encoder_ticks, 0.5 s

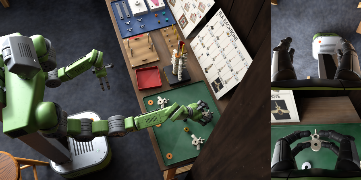R joints 10 39 37 40 30 -74 101, 843 -298 866, 80 0 -60, -1 -100 0, 18, tips 18 -19 129, 18 14 128, -18 22 130, -18 -22 131. L joints -3 -63 96 84 110 159 -157, 343 183 715, 0 0 -100, 0 -100 0, 126, tips 18 74 147, 18 -74 147, -18 -74 147, -18 74 147. Torso joints 472. Base. Camera 401 -746 2196, 7 47 -88, 96 -28 -7
2163,2494,2464,2499,2384,1202,3196,18,18,-19,129,18,14,128,-18,22,130,-18,-22,131,2014,1330,3143,3001,3303,3859,265,126,18,74,147,18,-74,147,-18,-74,147,-18,74,147,472,0,0,2048

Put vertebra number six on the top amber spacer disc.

2120,2562,2547,2465,2393,1063,3301,16,18,-19,129,18,13,128,-18,14,128,-18,-14,128,2014,1330,3143,3002,3303,3858,265,126,18,74,147,18,-74,147,-18,-74,147,-18,74,147,473,0,0,2048
